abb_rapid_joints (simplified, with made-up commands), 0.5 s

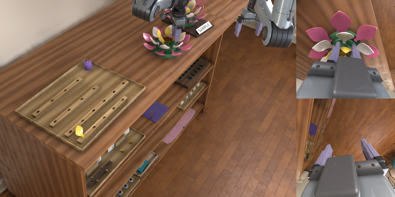R joints -26 -5 10 119 4 -92 -15, 273 -296 176, 0 0 -100, 0 -100 0, 94. L joints 13 0 -34 68 -35 -76 -19, 405 20 80, 0 -1 -100, -100 -7 0, 36. Torso joints 674. Base. Camera -1084 437 1071, 71 -14 -69, -14 -99 6
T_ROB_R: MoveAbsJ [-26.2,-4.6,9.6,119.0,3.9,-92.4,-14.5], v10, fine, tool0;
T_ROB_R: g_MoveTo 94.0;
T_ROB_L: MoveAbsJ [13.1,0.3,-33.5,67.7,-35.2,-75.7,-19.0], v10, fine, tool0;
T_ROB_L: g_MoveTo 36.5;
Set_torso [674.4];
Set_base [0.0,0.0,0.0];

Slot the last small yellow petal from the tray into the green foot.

T_ROB_L: MoveAbsJ [13.1,0.3,-33.6,67.6,-35.1,-75.5,-19.0], v10, fine, tool0;
T_ROB_L: g_MoveTo 47.5;
Set_base [-0.1,-0.1,0.0];
